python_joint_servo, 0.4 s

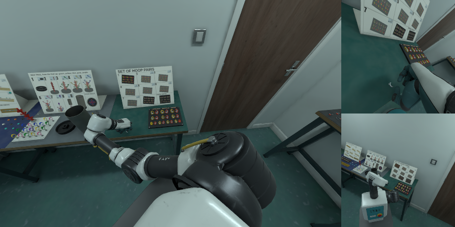R joints 38 -15 50 -49 -96 99, 553 -192 29, 0 0 -100, -2 -100 0, 5, tips 18 33 106, 19 61 108, 6 44 74, -10 40 66, -22 39 59. Torso joints 412. Base. Head -48 47. Camera 49 -62 664, 45 -51 -74, -75 -66 1
arm.servo_j([0.669, -0.267, 0.881, -0.848, -1.671, 1.727])
arm.gripper.move(0.005)
arm.move_thumb(0.018, 0.033, 0.106)
arm.move_index(0.019, 0.061, 0.108)
arm.move_middle(0.006, 0.044, 0.074)
arm.move_ring(-0.010, 0.040, 0.066)
arm.move_little(-0.022, 0.039, 0.059)
torso.move(0.412)
base.move(0.000, 0.000, 0.000)
head.move(-0.846, 0.819)

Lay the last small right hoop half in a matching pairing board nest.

arm.servo_j([0.678, -0.258, 0.816, -0.832, -1.639, 1.777])
arm.move_thumb(0.018, 0.032, 0.106)
arm.move_middle(0.006, 0.043, 0.073)
arm.move_ring(-0.010, 0.040, 0.065)
arm.move_little(-0.021, 0.039, 0.059)
